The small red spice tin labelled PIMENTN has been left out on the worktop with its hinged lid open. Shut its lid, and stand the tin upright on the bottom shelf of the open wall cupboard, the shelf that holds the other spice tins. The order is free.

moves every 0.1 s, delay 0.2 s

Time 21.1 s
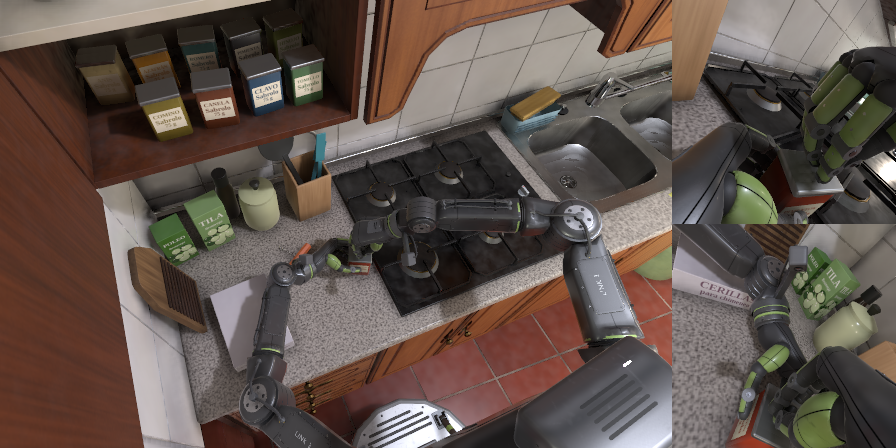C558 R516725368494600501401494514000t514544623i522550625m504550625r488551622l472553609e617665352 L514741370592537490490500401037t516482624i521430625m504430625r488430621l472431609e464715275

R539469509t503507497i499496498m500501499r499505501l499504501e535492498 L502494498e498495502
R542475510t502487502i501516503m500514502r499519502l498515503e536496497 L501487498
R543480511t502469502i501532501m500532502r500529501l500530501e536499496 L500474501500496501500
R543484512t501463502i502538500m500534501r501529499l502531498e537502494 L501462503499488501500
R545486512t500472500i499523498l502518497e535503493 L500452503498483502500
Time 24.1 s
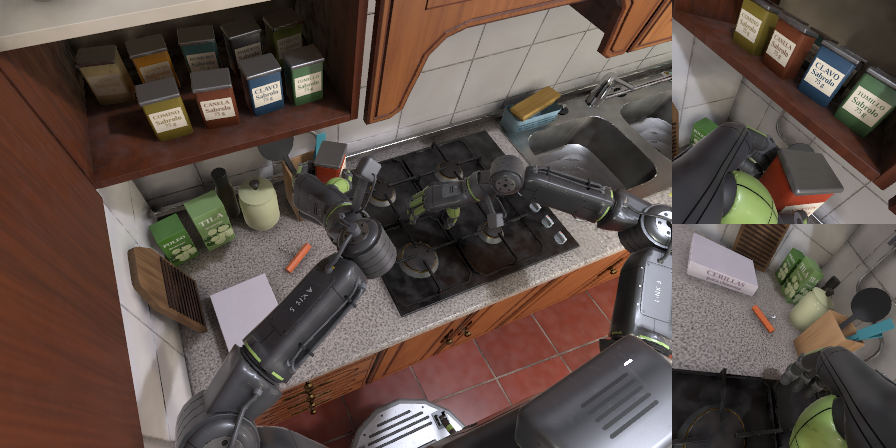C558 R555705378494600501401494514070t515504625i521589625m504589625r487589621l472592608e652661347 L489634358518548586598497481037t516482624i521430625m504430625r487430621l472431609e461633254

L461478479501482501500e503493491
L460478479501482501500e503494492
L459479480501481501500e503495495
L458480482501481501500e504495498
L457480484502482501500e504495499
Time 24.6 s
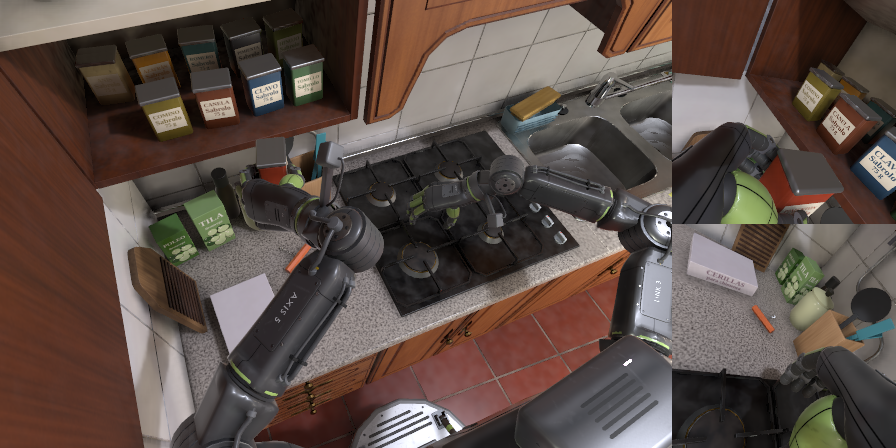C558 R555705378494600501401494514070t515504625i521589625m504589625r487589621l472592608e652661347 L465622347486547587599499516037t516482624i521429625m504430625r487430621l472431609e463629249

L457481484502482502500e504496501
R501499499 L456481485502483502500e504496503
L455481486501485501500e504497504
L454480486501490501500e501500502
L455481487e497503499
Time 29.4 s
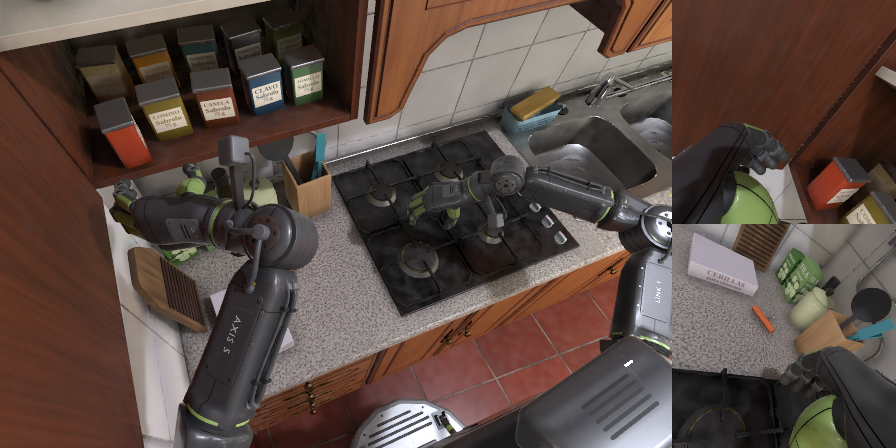C558 R555705378494600501401494514070t515505625i521589625m504589625r487589621l472592608e652661347 L436606331457538582589504545066t515494625i521413625m504413625r487412622l472410609e461629240

hold
hold
L501498498
hold
hold
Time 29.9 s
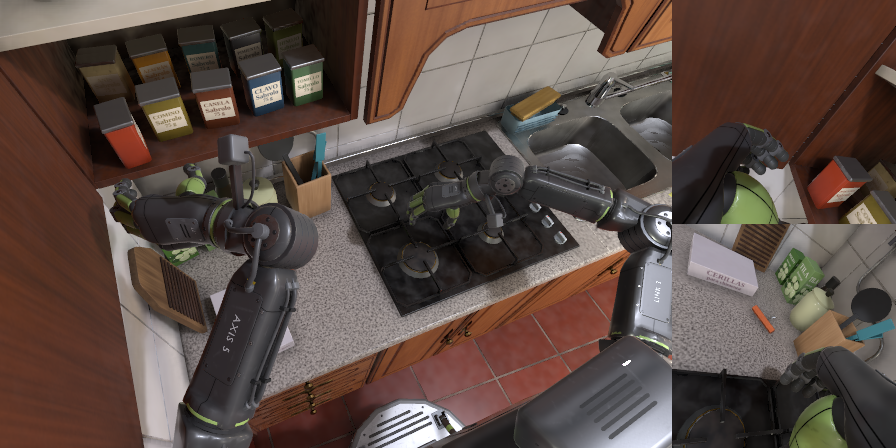C558 R555705378494600501401494514070t515505625i521589625m504589625r487589621l472592608e652661347 L436607331457538582589504545066t515494625i521413625m504413625r487412622l472410609e461629240

hold
hold
hold
hold
hold
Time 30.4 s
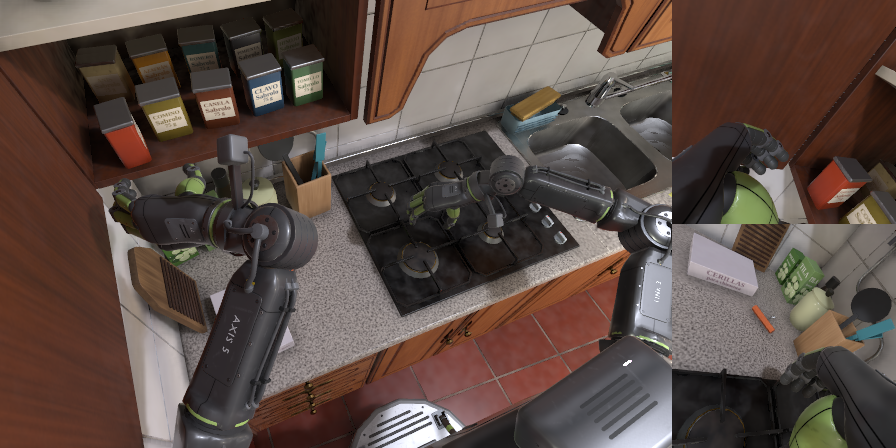C558 R555705378494600501401494514070t515505625i521589625m504589625r487589621l472592608e652661347 L436606331457538582589504545066t515494625i521413625m504413625r487412622l472410609e461629240

hold
hold
hold
hold
hold
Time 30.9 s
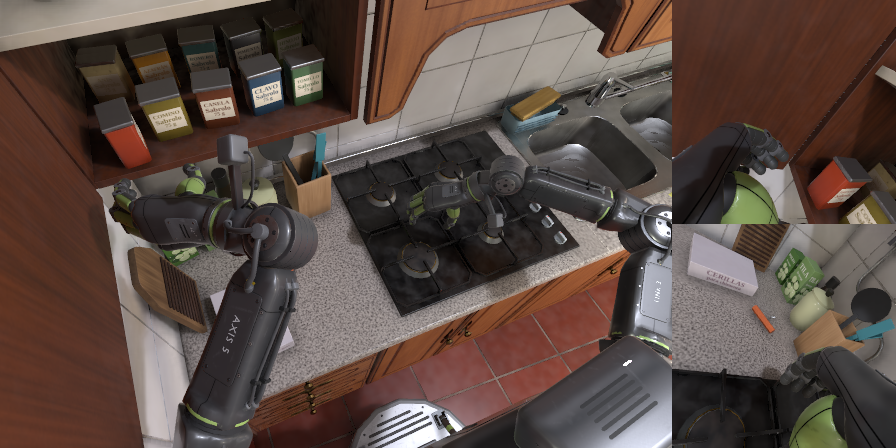C558 R555705378494600501401494514070t515504625i521589625m504589625r487589621l472592608e652661347 L436606331457538582589504545066t515494625i521413625m504413625r487412622l472410609e461629240

done
